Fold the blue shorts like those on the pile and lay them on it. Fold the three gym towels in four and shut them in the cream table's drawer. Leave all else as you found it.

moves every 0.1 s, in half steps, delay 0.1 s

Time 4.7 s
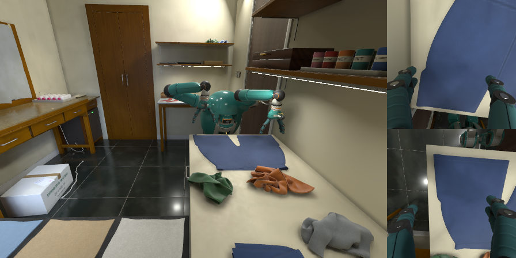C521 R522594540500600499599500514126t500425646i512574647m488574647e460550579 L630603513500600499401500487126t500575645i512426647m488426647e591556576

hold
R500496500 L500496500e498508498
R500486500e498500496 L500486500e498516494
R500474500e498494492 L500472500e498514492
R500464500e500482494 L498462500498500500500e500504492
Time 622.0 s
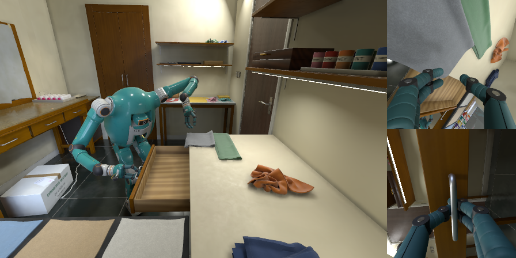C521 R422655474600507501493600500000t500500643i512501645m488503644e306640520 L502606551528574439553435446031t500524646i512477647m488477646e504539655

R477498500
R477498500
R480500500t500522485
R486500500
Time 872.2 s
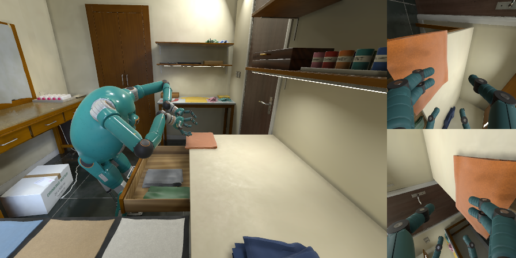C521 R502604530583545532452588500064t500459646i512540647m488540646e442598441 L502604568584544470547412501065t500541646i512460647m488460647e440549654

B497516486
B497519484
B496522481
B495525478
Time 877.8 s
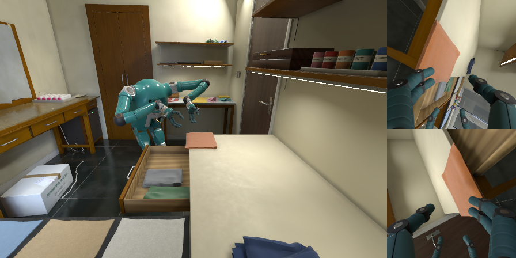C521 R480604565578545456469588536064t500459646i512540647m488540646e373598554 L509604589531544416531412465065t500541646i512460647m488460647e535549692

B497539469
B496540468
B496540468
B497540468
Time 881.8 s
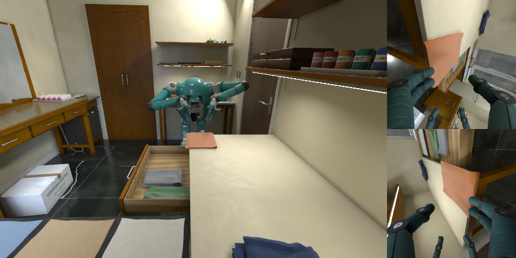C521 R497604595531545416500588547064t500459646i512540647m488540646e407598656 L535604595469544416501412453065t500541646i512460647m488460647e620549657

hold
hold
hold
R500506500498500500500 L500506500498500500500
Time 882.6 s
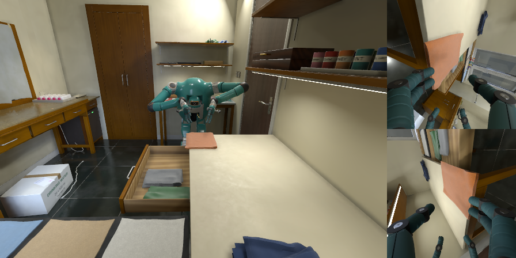C521 R498607595531542415500590544064t500459646i512540647m488540646e408601657 L534607595471542414501410456065t500541646i512460647m488460647e620552656

R508550494486504502500 L494550494486494498500
R510556494484504502500 L494554496484494498500
R510556494484506502500 L494558496484494498500
R510556494484506502500 L496556494484494498500
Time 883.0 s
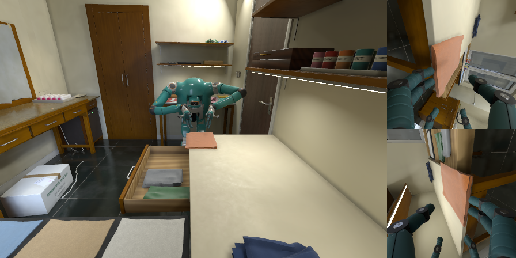C521 R499618593527533410500594534064t500459646i512540647m488540646e410609661 L533618593475532409501406466065t500541646i512460647m488460647e615564651

R508552492484504502500 L496552494486494498500e470554487
R506546494486504502500 L496546496488496498500e472544489
R506538498490504500500 L496538496488496498500
R506526498492502500500 L498526498
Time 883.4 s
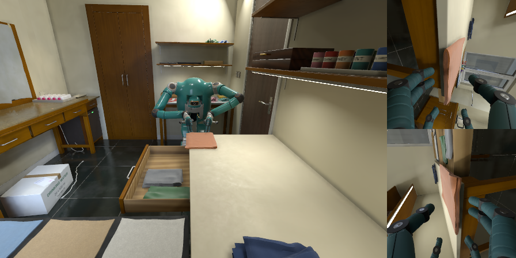C521 R501628591523524406499597525064t500459646i512540647m488540646e415617666 L533628592479524405501403475065t500541646i512460647m488460647e609575649

R502516498 L498516500496498500500
R500508498498500500500 L500508500
hold
hold
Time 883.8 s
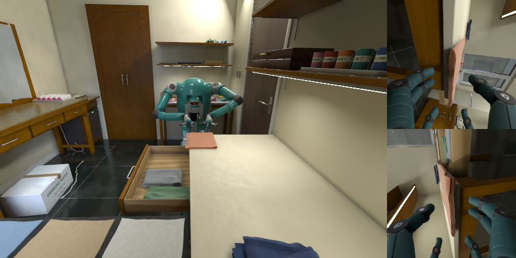C521 R501632591523520405500598521064t500459646i512540647m488540646e416620668 L532632591481520404501402479065t500541646i512460647m488460647e607580649

hold
R500500494500504500500t500505500i500495500m500495500 L500502494500498498500t500495500i500505500m500505500
R500502488500506502500 L500502488500494498500
R500502486500506502500t500505500i500495500m500495500 L500502486500494498500t500495500i500505500m500505500
R498502486500508502500t500505500i500495500m500495500 L502502486500494498500t500495500i500505500m500505500
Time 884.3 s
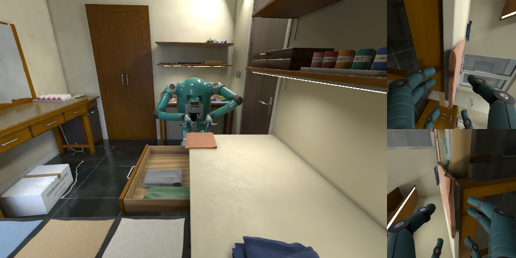C521 R502632590520521404500598521058t500462646i512537647m488537646e418620667 L532632590483521404500402479059t500538646i512463647m488463647e606581648

R498502484500508502500t500505500i500495500m500495500 L502502482500492498500t500495500i500505500m500505500
R500502482502508502500t500501499i500499499m500499500 L500502482502490498500t500499500i500501500m500501500
R498502482502510502500t500508498i500493498m500494499 L500502482502490498500t500491498i500506499m500507499
R498502482502508502500t500502500i500498500m500498500 L500502482502492498500t500498500i500502500m500502500
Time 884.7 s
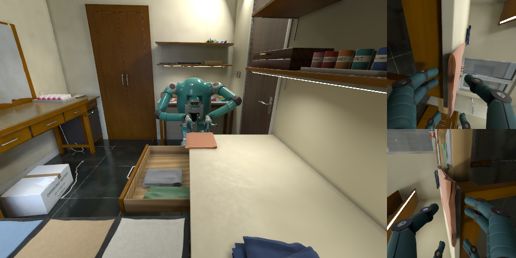C521 R501633586514521403499598521049t500467646i512533647m488533646e421621666 L533633587489521403500402478049t500534646i512467647m488467647e603582647

R500502482502506502500t500507499i500495499m500495499 L502500482502494500500t500492498i500506499m500506499
R500500484504504500500t500498501i500501501m500500501 L502500484502496500500t500502500i500500501m500499500
R500500486 L502500484i500499500
R500500486502502500500 L500500486502498500500t500504501
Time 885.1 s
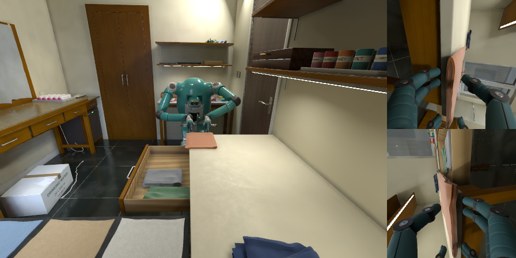C521 R501633582509523403500597523040t500472645i512529646m488529646e424621664 L533633583494523403501403477039t500528645i512471646m488471646e601582646

R500498486 L500498488i500499500
R500496488 L500496488
R498496492 L500496492
hold
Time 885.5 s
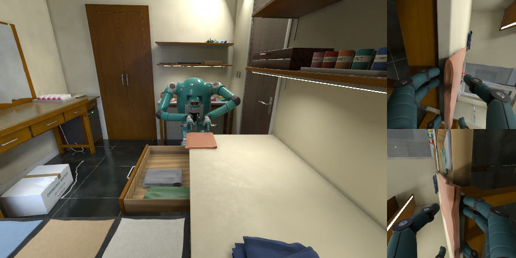C521 R501633579508524403500597524044t500469646i512530647m488530647e425620662 L534633580495524403501403476045t500532645i512470646m488470646e601581645

R500500500
L500500500
R500498500 L500498500
R500490500 L502490500
R500482500 L500482500
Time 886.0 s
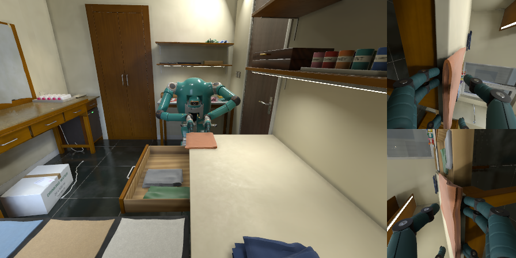C521 R501632579509524403500597524045t500469646i512532647m488530647e425619662 L533632580495524403501403476045t500532645i512469647m488469646e601581645

R500478500502500500500i500497499 L500478498502500498500
R500476498504500500500i500493498m500500499 L500478498504500498500i500506499e502474496
R500480496i500492499 L500480496504500500500i500507499
R500486494504500500500i500495499 L500486494506500500500i500505499
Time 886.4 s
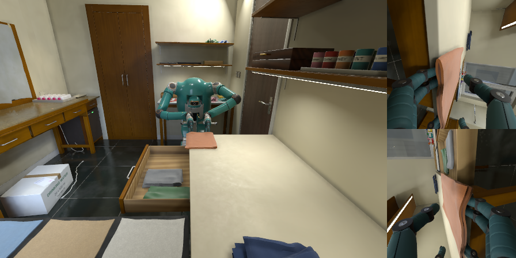C521 R501628579509526404500597526045t500469646i512532647m488530647e425618661 L533628580495525403500403475046t500532645i512467647m488469646e602577645

R500488490506500502500 L502486490506500500500i500505499
R500486486508500502500 L502486486506500500500
R498486484506500500500i500494500 L500488484506500500500i500506500
R498488482504500500500i500491500 L500488482504500500500i500509500
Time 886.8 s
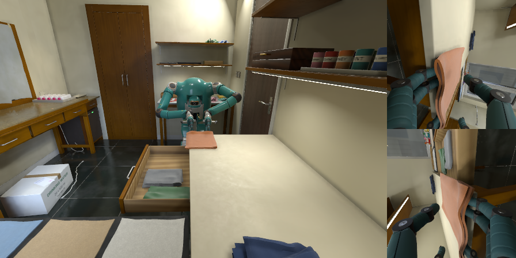C521 R501625578509532406499595532047t500469646i512535646m488530646e425615659 L533626579494532405500405468047t500532645i512465646m488469646e602574645

R498490480502500500500 L502488478502500500500
R498492476500500500500i500486499 L502490476500500500500i500513499
R498494478498500500500i500483499 L502492476498500500500i500515499
Ri500481498 Li500518498
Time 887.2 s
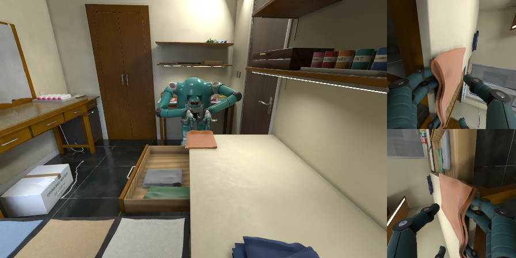C521 R501624577508536407500593536050t500469646i512540647m488531646e426614657 L533624578495536407500407464050t500532645i512461647m488469646e603571645

Ri500478498 Li500520498
Ri500476497 Li500522498
R498496482i500475497 L502496482i500524497
R498496490i500473496 L502496490i500525497
R498498498i500472496 L502496496i500526496
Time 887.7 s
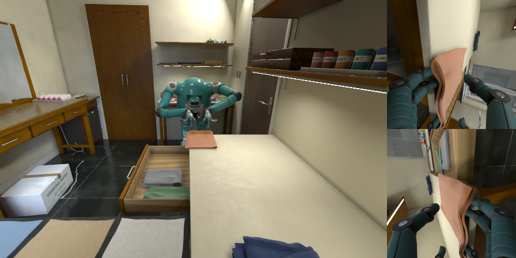C521 R501624577508537407500593537049t500469646i512540647m488531646e426613656 L533624578495537407501407463050t500532645i512461647m488469646e603570644

R498498502i500480497 L502496500i500526496
R500504510i500506501 L500504510i500501500
R500498508i500514503 L498500510i500488502
R500498504i500514502 L500498504i500485502
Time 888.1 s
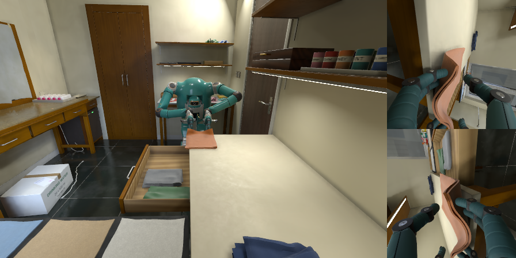C521 R501624578508534406500594534038t500469646i512517644m488531646e425614657 L534624578495534406500406466037t500532645i512485644m488469646e603571645

Ri500508501 Li500490501
hold
hold
hold
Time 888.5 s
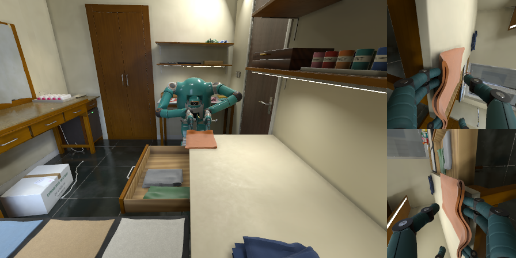C521 R501624578508534406500594534044t500469646i512529646m488531646e425614657 L534624579494534406500406466044t500532645i512471646m488469646e603571645

R498498494502500500500 L500498494502500500500
R498496488504500500500 L502496488504500500500
R498496484506500500500 L504496484506500500500
R498496484510500500500 L504498482508500500500
R498496484510500500500 L502498482510500500500
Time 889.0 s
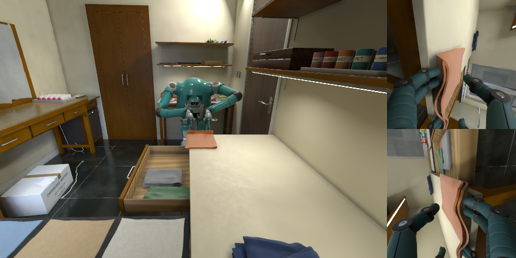C521 R500623577508536407499593536044t500469646i512530646m488530646e426613656 L534623577494536407500407464045t500532645i512470646m488469646e604570645

R498496484508500500500 L502496484510500500500
hold
R500498498502500500500 L500498498
hold
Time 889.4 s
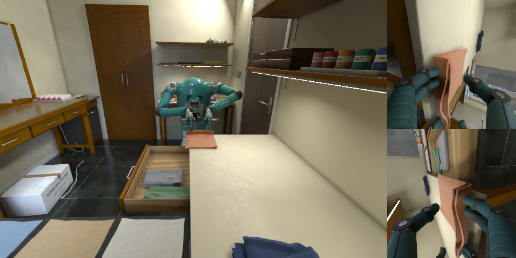C521 R500622573508542409499591542044t500469646i512530646m488530646e426610654 L534623574494542409500409458045t500532645i512470646m488469646e604567645

hold
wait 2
R500500498502500500500 L500500498502500500500
R500502496506500500500 L500500498506500500500
R500500496512500500500 L502498496512500500500
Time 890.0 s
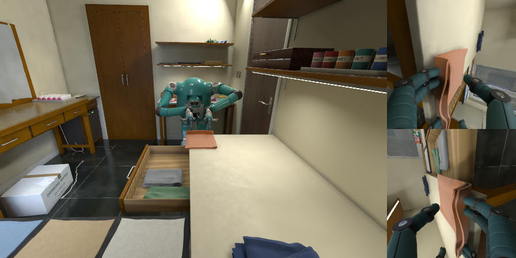C521 R500623573508543410499590543044t500469646i512530646m488530646e426610654 L534623574494543410500410457045t500532645i512470646m488469646e604567645

R500500496518500500500 L502500494518500500500
R500500492522500500500 L500502492522500500500
R498502490526500500500 L500502492526500500500
R498500490530500501500 L500502492530500503500
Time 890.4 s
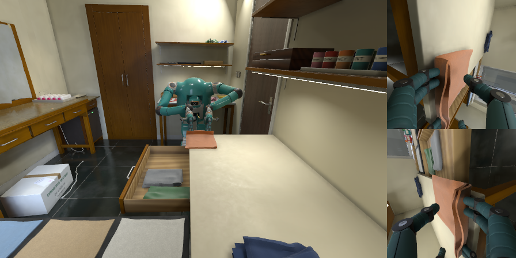C521 R500623572508553416499584554044t500469646i512530646m488530646e428607651 L534623573494553415500415447045t500532645i512470646m488469646e603563644

R500502492532498501500 L500502490532500503500
R500502492532498501500 L502502490534500501500e484464494
R500502490532500501500 L500502492534500501500e482468494
R500502490532500501500 L500504492532500503500e482478494
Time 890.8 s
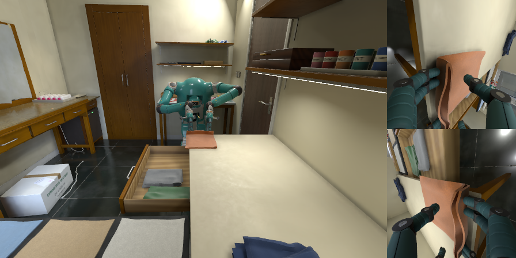C521 R500624571509569428499572569044t500469646i512530646m488530646e431601647 L535624571493569428501428431045t500532645i512470646m488469646e601556643

R500504492528500499500 L500504492528500503500
R500504494524500500500 L502504494524500500500
R500502496520500500500 L500502496520500500500
R500500498514500500500 L500502498514500500500
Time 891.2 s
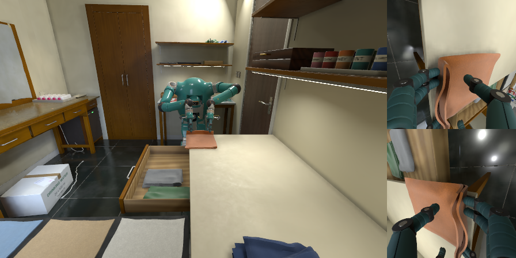C521 R500625569509584447499553585044t500469646i512530646m488530646e436596643 L534625570493584447501447415045t500532645i512470646m488469646e597553642

R500500498508500500500 L500502498508500500500
hold
hold
hold
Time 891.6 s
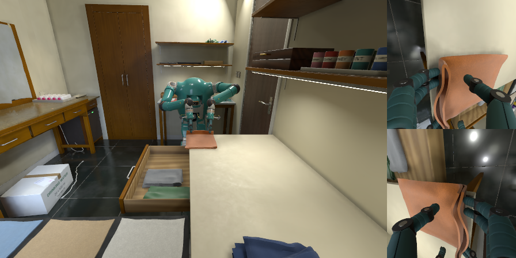C521 R500625569509588454499547588044t500469646i512530646m488530646e438594642 L534625569492588453501453412045t500532645i512470646m488469646e596553641

hold
R500502502t500503500i500497500m500498500 L500502502t500497500i500502500m500503500
R500504504t500505500i500495500m500496500 L500504504t500495500i500504500m500504500
R500504506t500505500 L500504506t500495500m500504500
R500504506t500505500i500495500m500496500 L500504506t500495500i500504500m500504500
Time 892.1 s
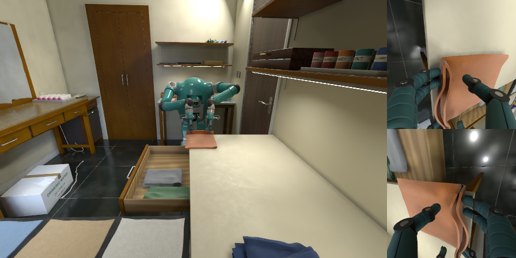C521 R500626570509588453499547588039t500472646i512527646m488528646e438594642 L534626570492588453501453412039t500529645i512473646m488472646e596553641

R500504506t500505500i500495500m500496500 L500504506t500495500i500504500m500504500
R500504506t500505500 L500502506t500495500m500504500
R500504506t500505500i500496500m500496500 L500502506t500495500i500504500m500504500
R498504506t500505500i500496500m500496501 L500502506t500495500i500504500m500504500
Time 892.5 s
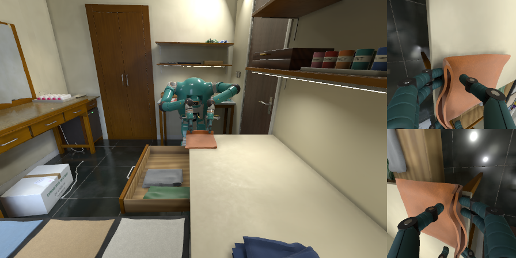C521 R500626571509588453499547588028t500478646i512522646m488524646e438595642 L534626571492588453502453412029t500523645i512477646m488476646e596554642

R498504506t500505500i500496500 L500504506t500495500m500504500
R500502504t500505500i500496500m500496500 L500504506t500495500i500504500m500504500
R500502504t500505500i500496500m500495500 L500504506t500495500m500504500
R500502506t500505500i500496500m500494500 L502502506t500495500i500504500m500504500
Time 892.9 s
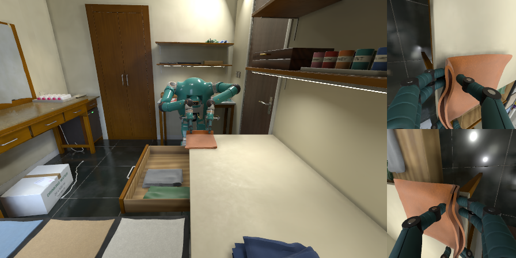C521 R500627572509588453499547588019t500483645i512518646m488521647e437596643 L534627572492588453501453412020t500517645i512480646m488480646e597554642

R500504506t500505500i500496500m500495500 L502502506t500495500m500504500
R500504506t500505500i500496500m500495500 L500502504t500495500i500504500m500504500
Rt500505500i500495500m500494500 Lt500495500m500504500
Rt500505500i500495500 Lt500495500i500504500m500504500
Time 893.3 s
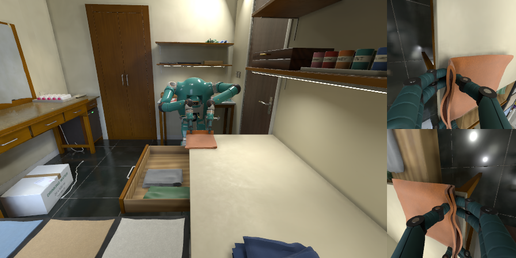C521 R500628573509588453499547588007t500489646i512513647m488514647e436597643 L535628574492588453502453412009t500511645i512485646m488485646e598554642

Rt500505500i500495500m500494500 Lt500495500i500504500m500504500
Rt500506499i500494499m500493499 Lt500495500m500505500
Rt500502499i500493499m500492499 Lt500494499i500504500m500505500
Ri500492499m500492499 Lt500493499i500505500m500506500
Ri500497499m500491499 Lt500498499i500506500m500507499
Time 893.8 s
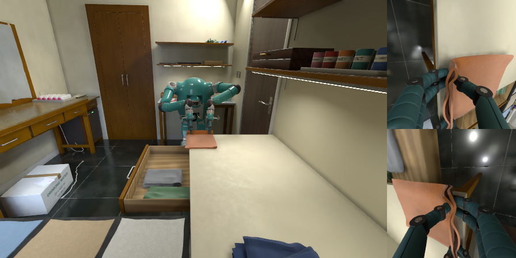C521 R500628573509588453499547588003t500491647i512511648m488511648e436597643 L534628574492588453501453412003t500507647i512487647m488487647e598554642

Rm500491498 Li500507499m500508498
Rt500511495i500491496m500491495 Li500508499m500504498
Rt500522489i500482492m500484491 Li500508498
Rt500531481i500475487m500476486 Li500508499
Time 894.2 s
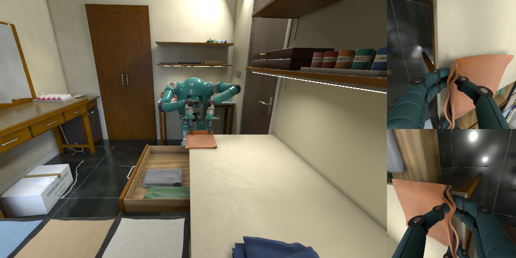C521 R500628573509588453499547588002t500489647i512509647m488507648e436597643 L534628574492588453501453412003t500509647i512490648m488490648e598554642

Rt500532481i500475487m500475486 Lt500491496i500507497m500507498
Lt500480490i500515493m500515494
Rt500531481 Lt500470482i500523487m500523489
Lt500468479i500525486m500524487
Lt500469480
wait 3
R500488498 L500490500
R500476498500500498500 L500478500
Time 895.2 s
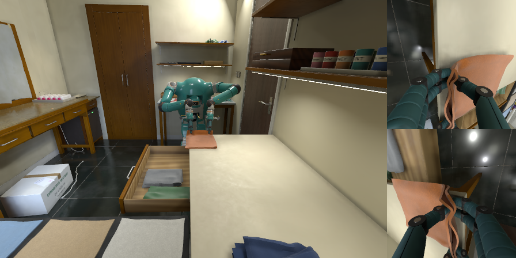C521 R500628573509588453499547588000t500490646i512509647m488507648e436597643 L534628574492588453501453412000t500507646i512492647m488492647e598554642

R498472498 L502472498
R498472498 L502472498
R500466494 L500466494
R500460492 L500460492500500502500
